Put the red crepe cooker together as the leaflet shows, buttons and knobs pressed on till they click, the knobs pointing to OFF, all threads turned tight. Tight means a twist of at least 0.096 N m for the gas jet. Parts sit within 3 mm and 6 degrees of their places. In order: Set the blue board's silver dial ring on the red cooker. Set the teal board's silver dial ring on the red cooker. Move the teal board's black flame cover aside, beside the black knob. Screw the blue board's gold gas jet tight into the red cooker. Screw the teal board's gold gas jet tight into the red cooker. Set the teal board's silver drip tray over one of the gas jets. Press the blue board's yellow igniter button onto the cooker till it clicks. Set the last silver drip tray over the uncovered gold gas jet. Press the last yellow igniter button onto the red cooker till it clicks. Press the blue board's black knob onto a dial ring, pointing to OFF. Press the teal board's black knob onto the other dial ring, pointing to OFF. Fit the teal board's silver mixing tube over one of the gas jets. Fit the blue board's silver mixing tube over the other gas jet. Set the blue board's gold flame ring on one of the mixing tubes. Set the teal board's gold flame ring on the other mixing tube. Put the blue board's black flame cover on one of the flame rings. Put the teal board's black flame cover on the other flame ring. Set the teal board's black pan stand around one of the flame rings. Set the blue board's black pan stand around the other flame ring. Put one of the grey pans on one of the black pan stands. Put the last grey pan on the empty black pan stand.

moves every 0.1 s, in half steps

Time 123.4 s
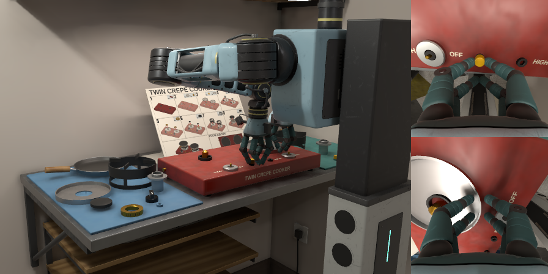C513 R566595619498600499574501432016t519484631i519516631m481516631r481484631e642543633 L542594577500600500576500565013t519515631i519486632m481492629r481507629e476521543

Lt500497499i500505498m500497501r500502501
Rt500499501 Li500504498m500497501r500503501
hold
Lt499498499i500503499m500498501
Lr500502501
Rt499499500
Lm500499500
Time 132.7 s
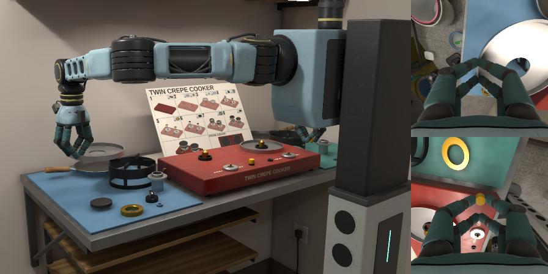C513 R591588624500600500573500432010t519489629i519515631m481504628r481494628e669524625 L414578540499600500566501575000t518504629i519493630m481493630r481504630e464514482

R418476449 L617456562e506484489
R419482445t500527484i500457467m500467472r500533473 L623470566
R420484442 L625480565t501470478r500459459
R422488442 L626486565
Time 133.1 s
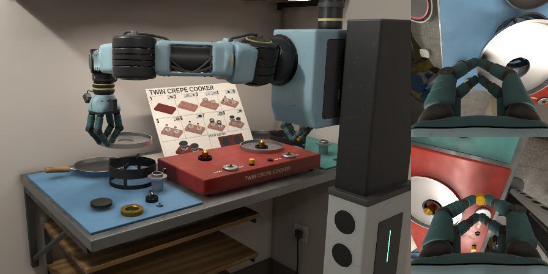C513 R578585615500600500573500432010t519489629i519515631m481504628r481494628e654535632 L434573551498600500566501575000t518504629i519493630m481493630r481504630e465512480

R423490439 L627490566
R424494436e390542517 L627494566
R425496434e390522517 L628496568
R428500430e390502517 L628500568
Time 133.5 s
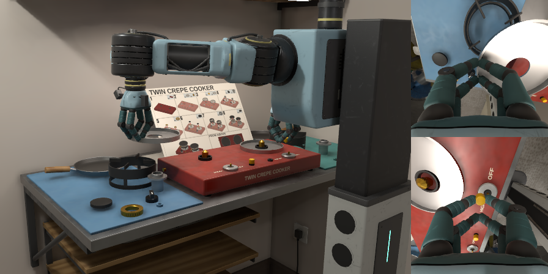C513 R565584605500600500573500432010t519489629i519515631m481504628r481494628e636543635 L454572562499600500566501575000t518504629i519493630m481493630r481504630e464511485

R431502429e392496512 L628504568
R439506430e399488507 L627510566e491488577
R446508433e409492501 L627516566e494490585
R457508442e427498496 L624526563e497494592
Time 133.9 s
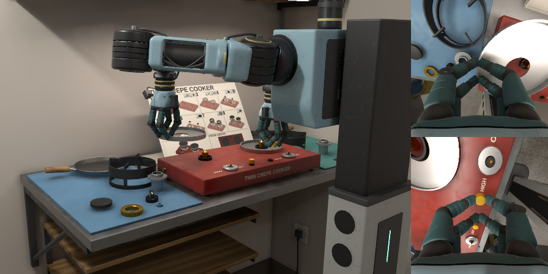C513 R555585594501600500573500432010t519489629i519515631m481504628r481494628e618542636 L473573573499600499566501575000t518504629i519493630m481493630r481504630e462509497

R467508453 L616536560e502500592
R481504471i500456466 L593548548
R491502484 L568552534
L540540518
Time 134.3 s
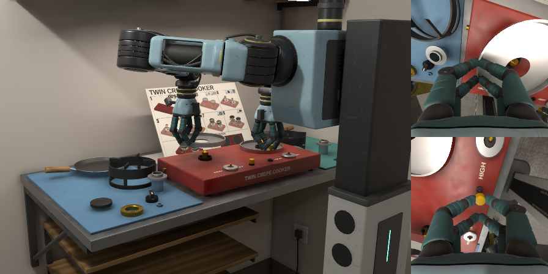C513 R551586589500600500573500432010t519489629i519515631m481504628r481494628e611543635 L488581581499600499566501575000t518504629i519493630m481493630r481504630e462509510

L520522507
L509508501
hold
L502500499501500497500
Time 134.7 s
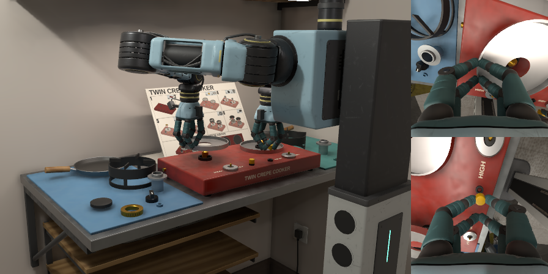C513 R551586589500600500573500432010t519489629i519515631m481504628r481494628e611543635 L489583582500600500566501575000t518504629i519493630m481493630r481504630e462510512

hold
hold
L501498497
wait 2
R504500498
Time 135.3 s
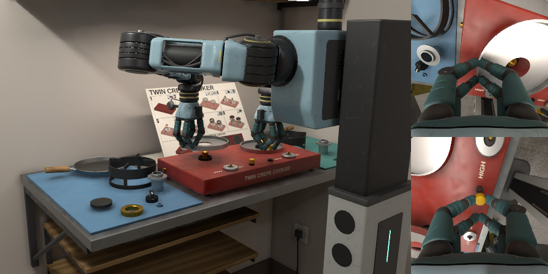C513 R551586589500600500573500432010t519489629i519515631m481504628r481494628e611543635 L489583582500600500566500575000t518504629i519493630m481493630r481504630e462511512

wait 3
R502500499 Lt501471479m500543457r500459458
hold
hold
R500514500 L504520500
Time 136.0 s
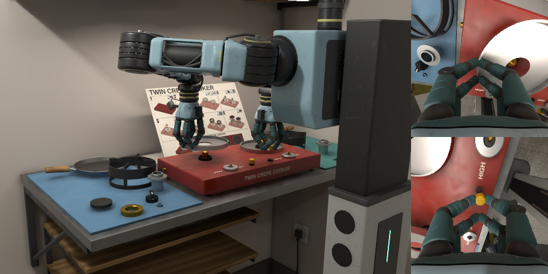C513 R551586589500600500573500432010t519489629i519515631m481504628r481494628e611543635 L489583582500600500566500575000t518504629i519493630m481493630r481504630e462511512

R501528502 L505540502
R501540502 L505556502503500501500
R501540502 L504558500
R502534499 L502550499
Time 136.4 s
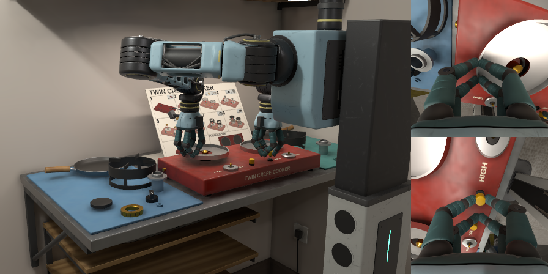C513 R551592590500600500573500432010t519489629i519515631m481504628r481494628e612545635 L490592583500600500566500575000t518504629i519493630m481493630r481504630e462514514

R502526499 L501538497t501477485i500538470m500537470r500465470
R501516497 L501522497t500492496i500515493m500515493r500486493
L501508497500500500500t500501500i500499500m500499500r500501500
Lt500503500i500497500m500497500r500503500
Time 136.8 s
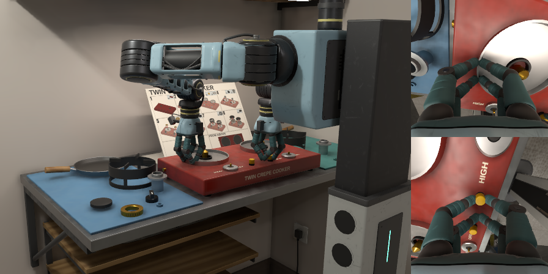C513 R551595590500600500573500432010t519489629i519515631m481504628r481494628e613546634 L490595583500600501566500575000t518506630i519491631m481491631r481506630e463516515

Lt500504500i500495500m500495500r500505500
Lt501509500i500493500m500492500r500509500
Lt501510501i500493500m500492500r500510501
Lt501510501i500496500m500496500r500511501
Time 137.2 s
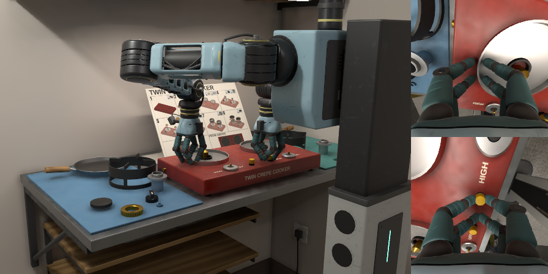C513 R551595590500600500573500432010t519489629i519515631m481504628r481494628e613546634 L490595582500600500566500575014t519515630i519484631m481484631r481514630e463516515

Lt500507501i500499500r500509501
R502506499 Lt500504501i500501500r500503501
R502512499 Lt500495499i500509497m500508498r500491498
R502516499 Lt500486495i500519492m500519492r500479492
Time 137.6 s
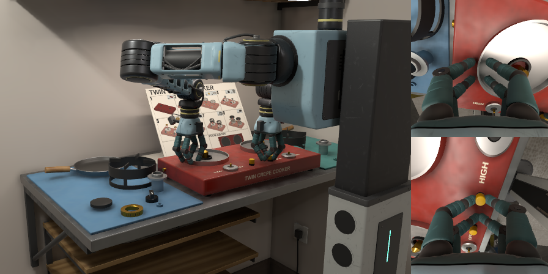C513 R551595590500600500573500432010t519489629i519515631m481504628r481494628e613546634 L490595582500600501566499575012t519516630i519488630m481487630r481514630e463516515

R502520499 Lt500479491i500529484m500528485r500469484
R502522499i500456465m500466471r500534472 Lt500503501i500493502m500494502r500505502
R502522499t500529482i500456466r500534471 Lt500509504i500488504m500488504r500510504
Rt500530481i500456465m500465468r500535469 Lt500511505i500487504m500486505r500512504
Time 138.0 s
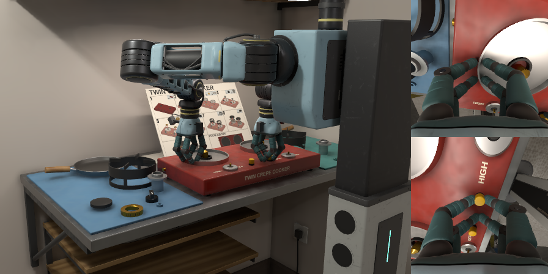C513 R551596590501600501573500432010t519488629i519514630m481504628r481494628e613546634 L490595582500600501566500575011t519514630i519486630m481487630r481513630e463516515

Rt500531480i500456464m500464467r500536468 Lt500505503i500493503m500493503r500507503
R504518498 Lt500502501i500499501m500499501
R504510498t500533479i500455463m500463465r500537466 Lr500502501
R504504498i500455462m500463464r500538465 Li500502499
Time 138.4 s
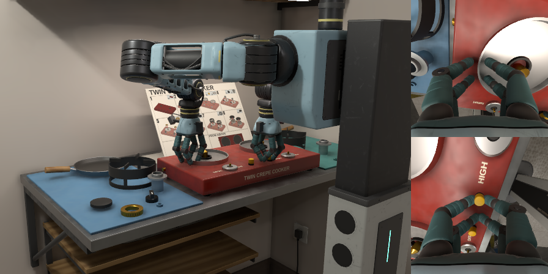C513 R551596590501600501574500432010t519487629i519513630m481503628r481494628e612546634 L490595583500600501566499575017t519516631i519483632m481483632r481516631e463516515

R503498497t500533478i500455461
R503496497m500462464
Lt500502500
hold
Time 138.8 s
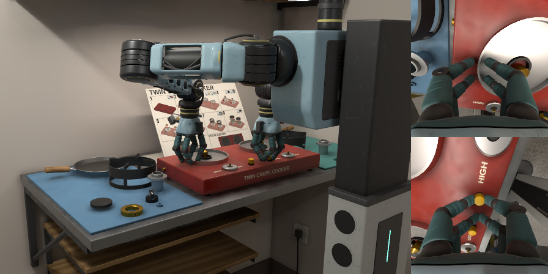C513 R551595590500600500573500432010t519487629i519513630m481503628r481494628e613546634 L490595583500600501566499575016t519516631i519484631m481483632r481516631e463516515

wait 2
R503496497t500532480i500456465m500464467r500536468
Rt500527485i500461473m500469475r500531476 Lt499500500
R503494497t500522490i500468481m500476483r500524484 Lt500499500
R503492497t500517493i500475488m500483490r500517490 Lr500502500
R503490497t500511497i500484494m500491496r500508496
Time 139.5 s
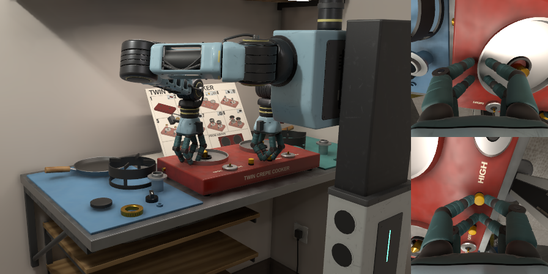C513 R551595590500600500573500432011t519486630i519514630m481504628r481494628e613546634 L490595583500600501566499575017t518517631i519484631m481483632r481516631e463516515

R503490497t500508498i500490497m500496499r500503499
R503490497t500507498i500492497m500499499r500501499 Lt500499500
Rt500506498i500494498m500501500r500499500
Rt500505498i500495498m500501500r500499500
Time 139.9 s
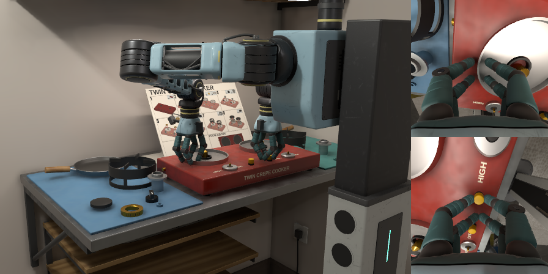C513 R551594590500600499574500432013t519485632i519514631m481505629r481492629e613545634 L490595583500600501566499575016t519516631i519484631m481483632r481517631e463516515

Ri500497499m500502501r500498501
Rt500505499m500502501r500498501
Rt500505499i500498499m500502501r500498501
Rt500504499m500502501r500498501
Ri500499499 Lr500500501
Rm500502500r500498500
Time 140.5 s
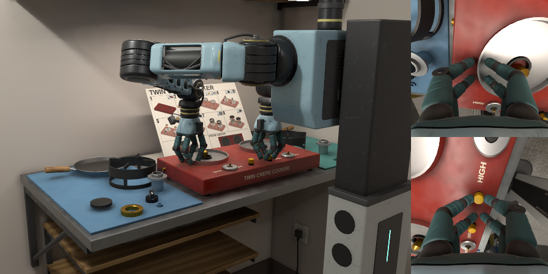C513 R551594590500600500574500432015t519484632i519515631m481509630r481488630e613545634 L490595583500600501566499575015t519516631i519484631m481483632r481517631e463516515

hold
Ri500499500m500501500
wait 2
Rt500502499i500499500 L500490496
R502492499t500499500i500500499 L500476496t500506500i500494500m500495499r500506500
R504474500t500498500i500502500m500502500r500498500 L499458492500502500500t500509500i500491500m500492500r500509500
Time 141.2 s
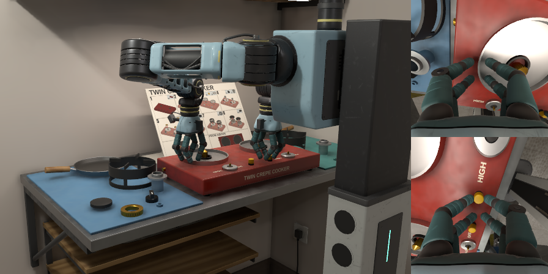C513 R551593590500600500574500432016t519483632i519515631m481510630r481487630e613545634 L490593582500600500566500575021t519519631i519482631m481482631r481519632e463515514

R508454508t500499500i500501500m500501500r500499500 L494450485500504500500m500492500
R522446528500502500500t500496500i500504500m500506500r500496500 L487454473500508500500r500504499
R539450551500504500500t500496499i500504500m500508500r500495500 L479464459500510500500
R559464575500506500500t500497499m500508501r500495501 L472480442500514500500
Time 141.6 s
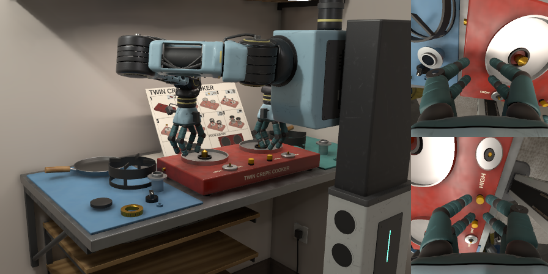C513 R555585595500600499573500431023t519480632i519518631m481515630r481483630e617542636 L487586578500600501569499572033t519525631i519475631m481475631r481525631e462513509

R579478591502506499500t500499499m500506501r500496501 L464490428498516501500e497494425
R593488598502508499500 L460498419498518501500
R602496599502508499500t500501500 L457502416498520501500
R608500594502508499500r500499500 L456506414500520500500
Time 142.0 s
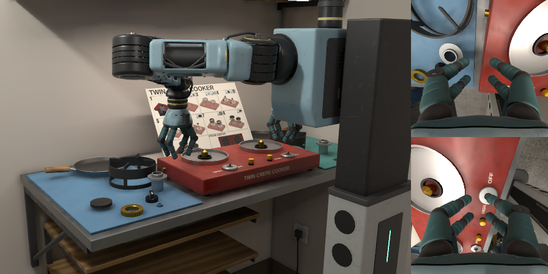C513 R570583612499600500570500428024t519480631i519520631m481519631r481481631e639534638 L480585565500600501576499564033t519525631i519475631m481475631r481525631e462512494

R612502588501508497500 L456508414500520500500
R615502584501508497500 L456512414498518501500
R617504579499510498500 L456518414498518501500
R620504576502510499500 L457524418498520501500
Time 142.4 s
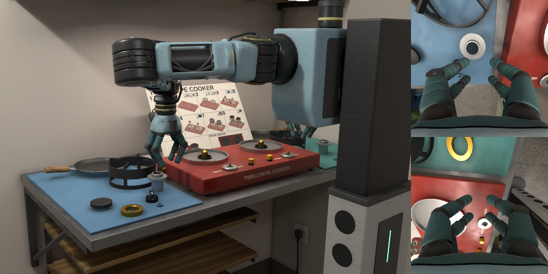C513 R588584626500600499566500425024t519480631i519520631m481520631r481480631e662524630 L473588551500600501583499556033t519525631i519475631m481475631r481525631e466514478

R624504574502510499500 L458532420499520503500
R626506569502508499500 L463538427499518503500
R628508568502508499500e568440418 L467542436498514501500
R627514566502508499500e556446421 L475540450
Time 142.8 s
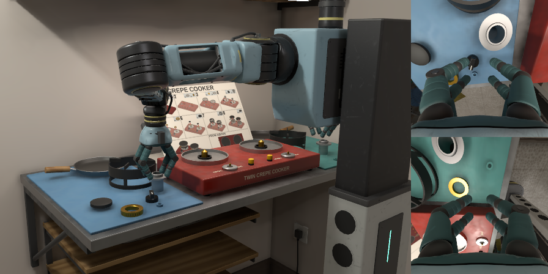C513 R609585638499600500562500422024t519480631i519520631m481520631r481480631e678512616 L467594540500600500588500547033t519525631i519475631m481475631r481525631e471516467

R626520563502510499500 L480532463500506500500
R623532557 L488522477
R617542551501508497500
R593552537
